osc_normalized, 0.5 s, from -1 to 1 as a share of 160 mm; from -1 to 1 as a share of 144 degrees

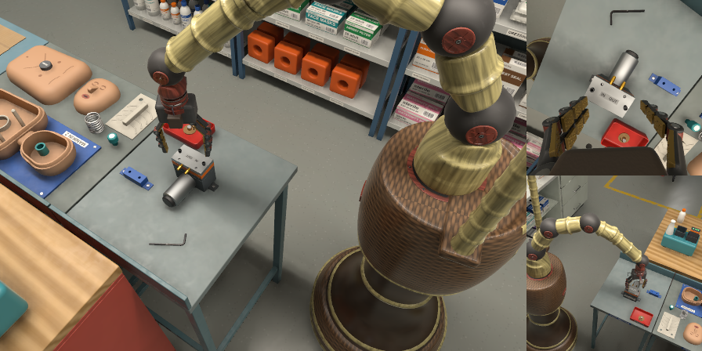R 679 126 130, 0 0 -100, 92 38 0, 103. Base. Camera 198 716 1017, 23 -54 -81, -92 -39 -1

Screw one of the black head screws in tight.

[0.125, -0.025, -0.022, -0.002, -0.001, 0.330, 0.38, 0.000, 0.000, 0.000]
